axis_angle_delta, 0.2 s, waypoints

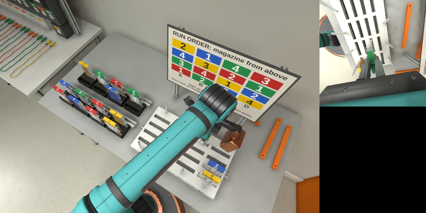R 435 -74 236, 0 1 -100, 100 6 0, 13. Base. Camera 154 -116 905, 37 31 -88, 59 -81 -3

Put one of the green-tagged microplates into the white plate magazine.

position: 0.4 -7.3 -2.6; rotation: -1.00 0.06 -0.07 0.8; gripper: 0.0
